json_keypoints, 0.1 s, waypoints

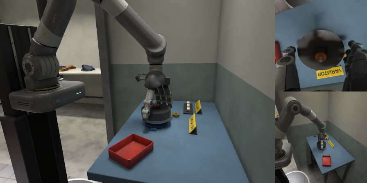R 540 177 74, -1 0 -100, 17 99 0, 152, tips 0 -93 176, 30 91 178, 0 91 178, -30 90 178. Base. Camera 781 -529 361, -41 87 -26, 91 41 -4
{"arm": {"points": [540.7, 177.7, 194.4, 525.5, 92.3, 74.8, 554.5, 262.2, 74.0], "thumb": [0.0, -92.8, 176.1], "index": [30.3, 90.7, 178.1], "middle": [0.0, 90.5, 177.7], "ring": [-30.3, 90.2, 178.0]}, "base": [0.0, 0.0, 0.000]}

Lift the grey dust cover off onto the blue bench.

{"arm": {"points": [540.6, 178.1, 194.0, 525.9, 92.7, 74.4, 554.3, 262.7, 73.7], "thumb": [0.0, -93.6, 175.7], "index": [30.3, 90.3, 178.2], "middle": [0.0, 91.8, 177.5], "ring": [-30.3, 90.3, 178.0]}, "base": [0.0, 0.0, -0.001]}
